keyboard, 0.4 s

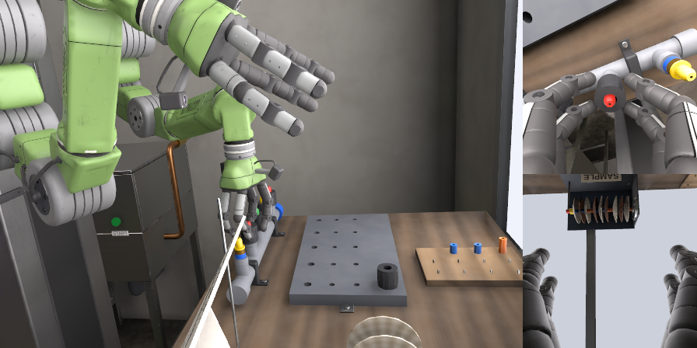R 43 41 432, 80 57 -17, 20 0 98, 126, tips 18 -74 147, 18 74 147, -18 74 147, -18 -74 147. L -59 328 808, 0 100 1, -57 0 -82, 30, tips 18 23 147, 18 -23 147, -18 -23 146, -18 23 147. Base. Camera 409, -3 26 97, 99 10 0

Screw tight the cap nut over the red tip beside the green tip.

L> q49 x2 ring 0 -1 0
